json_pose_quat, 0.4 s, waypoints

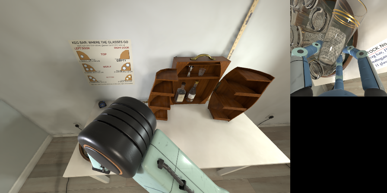R 308 405 86, 53 13 -84, -75 -40 -53, 43, tips 0 -52 148, 16 10 148, -14 11 150. Base. Head -3 43. Camera 53 206 784, 73 -4 -68, -5 -100 0
{"arm": {"position": [0.308, 0.405, 0.086], "rotation": [0.204, -0.813, 0.508, -0.197], "gripper": 0.043, "thumb": [0.000, -0.052, 0.148], "index": [0.016, 0.010, 0.148], "middle": [-0.014, 0.011, 0.150]}, "base": [0.000, 0.000, 0.000], "head": [-0.050, 0.749]}

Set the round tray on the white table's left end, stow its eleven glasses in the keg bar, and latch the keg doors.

{"arm": {"position": [0.311, 0.406, 0.094], "rotation": [0.349, -0.758, 0.498, -0.236], "gripper": 0.029, "thumb": [0.000, -0.031, 0.146], "index": [0.009, -0.004, 0.142], "middle": [-0.008, 0.001, 0.146]}}
